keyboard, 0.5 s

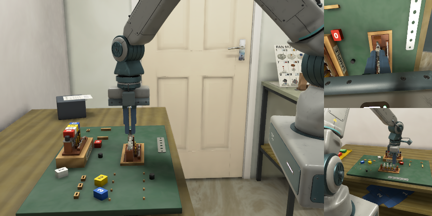R -91 275 837, 0 100 -1, 100 0 5, 6. Base. Camera 354, 0 25 97, 100 0 0

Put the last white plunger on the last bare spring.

> f8
